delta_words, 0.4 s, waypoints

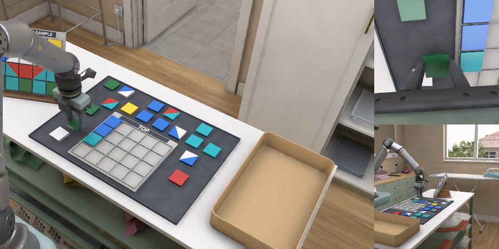R -300 901 906, 0 100 1, 86 1 -51, 45. Base. Camera 1818, 5 70 71, 100 -7 0

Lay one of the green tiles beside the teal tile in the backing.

R right 29 down 5 near 78 cw 1 close 6 B500500500
